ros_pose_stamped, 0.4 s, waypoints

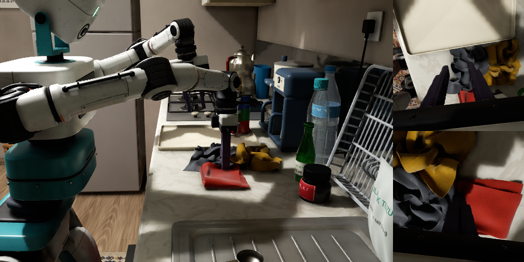R 535 61 20, 0 -7 -100, 0 -100 7, 2. L 451 224 171, 18 1 -98, 98 0 18, 39. Base. Camera 389 -973 446, 5 96 -29, 100 -5 0
right_pose: {position: {x: 0.5349, y: 0.0606, z: 0.0205}, orientation: {x: 0.999, y: 0.002, z: 0.001, w: 0.036}}
right_gripper: {position: 0.0019}
left_pose: {position: {x: 0.4510, y: 0.2243, z: 0.1708}, orientation: {x: 0.703, y: 0.706, z: 0.065, w: 0.061}}
left_gripper: {position: 0.0394}
base: {forward: 0.0000, left: 0.0000, turn_left: 0.000}

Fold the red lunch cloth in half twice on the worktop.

right_pose: {position: {x: 0.5335, y: 0.0518, z: 0.0198}, orientation: {x: 0.999, y: 0.002, z: 0.002, w: 0.036}}
right_gripper: {position: 0.0000}
left_pose: {position: {x: 0.4511, y: 0.2242, z: 0.1708}, orientation: {x: 0.703, y: 0.706, z: 0.065, w: 0.061}}
base: {forward: 0.0000, left: -0.0001, turn_left: 0.000}
